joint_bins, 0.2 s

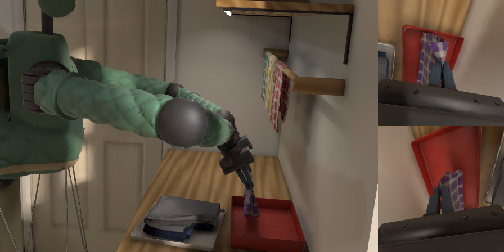R joints 92 54 -109 121 50 -74 2, 746 -259 981, 49 -13 -86, -83 23 -51, 5. L joints 76 23 -88 104 48 -78 -21, 792 -99 980, 48 -13 -87, 83 -23 50, 4. Torso joints 751. Base. Camera 250 -1641 1529, 19 95 -23, 98 -18 5

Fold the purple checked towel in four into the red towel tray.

124 135 127 124 112 136 126 16 126 119 127 118 114 133 131 13 128 128 128 128
